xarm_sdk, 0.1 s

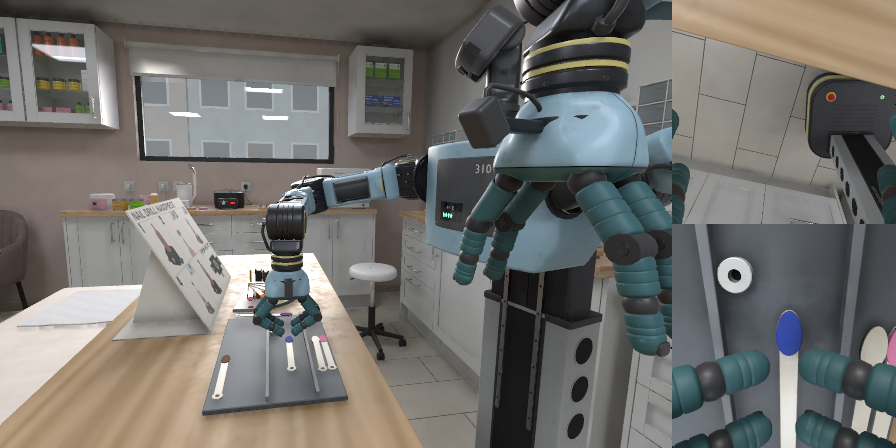R 446 -120 30, 0 0 -100, -97 25 0, 12, tips 19 -14 109, 19 14 109, -19 14 109, -19 -14 109. L 392 350 256, 0 0 -100, 0 -100 0, 112, tips 19 66 131, 19 -66 131, -19 -66 131, -19 66 131. Base. Camera 640 509 336, -42 -90 -13, -91 42 1
right.set_servo_cartesian([446.0, -120.3, 30.4, 180.0, 0.1, -104.5])
right.set_gripper_position(93)
right.move_thumb(18.6, -14.0, 108.7)
right.move_index(18.6, 14.5, 109.2)
right.move_middle(-18.6, 13.6, 109.4)
right.move_ring(-18.6, -14.1, 108.6)
left.set_servo_cartesian([392.1, 350.1, 256.0, 179.9, 0.1, 0.1])
left.set_gripper_position(850)
left.move_thumb(18.6, 66.1, 131.0)
left.move_index(18.6, -66.1, 131.0)
left.move_middle(-18.6, -66.1, 131.0)
left.move_ring(-18.6, 66.1, 131.0)
base.move(0.0, 0.0, 0.0)

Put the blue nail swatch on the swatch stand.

right.set_servo_cartesian([446.9, -115.0, 28.7, 179.9, 0.0, -104.5])
right.set_gripper_position(94)
right.move_index(18.6, 14.6, 109.4)
right.move_middle(-18.6, 13.4, 109.4)
right.move_ring(-18.6, -14.2, 108.5)
left.set_servo_cartesian([391.9, 349.9, 256.2, 179.9, 0.1, 0.1])
base.move(-0.1, -0.2, 0.0)
